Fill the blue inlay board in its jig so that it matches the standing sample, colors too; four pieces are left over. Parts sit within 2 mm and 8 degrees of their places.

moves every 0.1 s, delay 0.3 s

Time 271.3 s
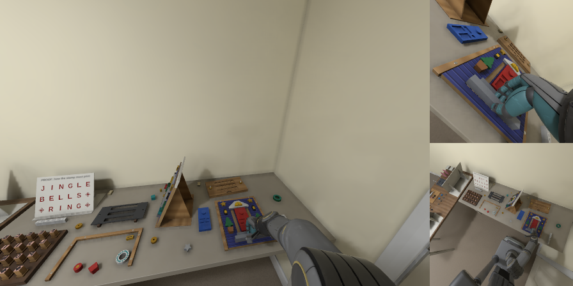C523 R540649355498600501481499598010t513528604i519551606m505550605e536553270

hold
Rt501513496i499493498m500494498
Rt500504499i500498499m500498499
Rt500499500i500501500m500501500
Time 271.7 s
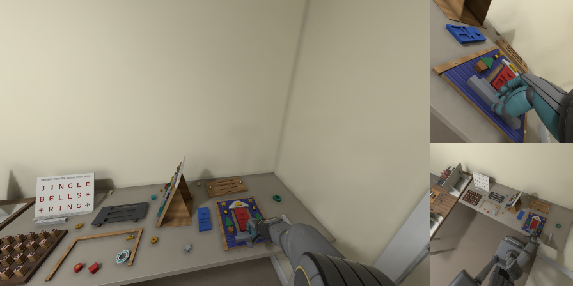C523 R540649355499600504482496598010t513528604i519551606m504551605e536553269

Rt500499500i500501500m500501500
Rt500498500i500502500m500502500
Rt500498500i500502500m500502500
Rt500497500i500504500m500504500
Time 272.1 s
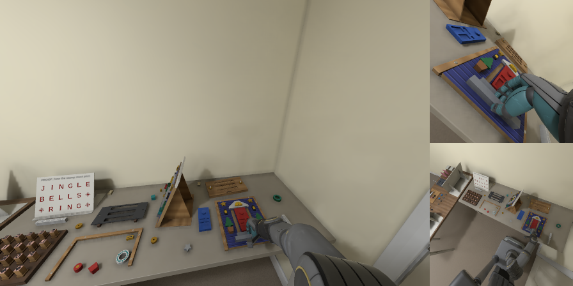C523 R540649355499600504482496598012t513527604i520552606m505551605e536553269

Ri499504500m500502500
Ri500502500
hold
hold
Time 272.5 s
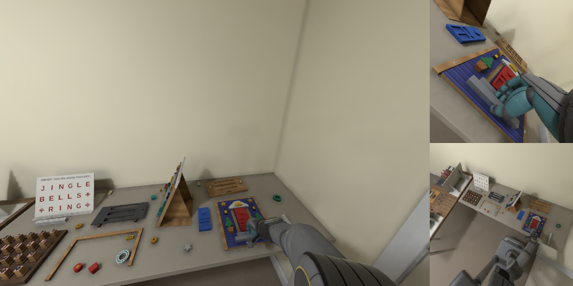C523 R540649355499600504482496598018t513524604i520555606m505555605e536553269

hold
R500497500
R500486500
R499474501
R492468500500499500500m500501500
R482471500
